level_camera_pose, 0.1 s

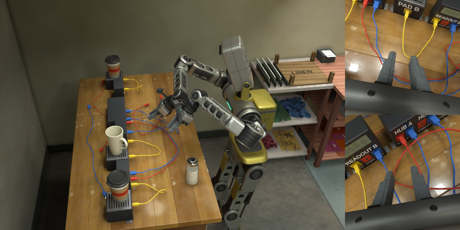R -111 1204 1540, -73 67 12, 21 5 98, 29. L -6 1124 1346, -61 78 -12, -19 0 98, 24. Base. Camera 2411, 0 61 79, 100 0 0
R472801635427567512521505598029 L498781586439578488481500598024 B500500500

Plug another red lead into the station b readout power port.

R476796646436569533549504587032
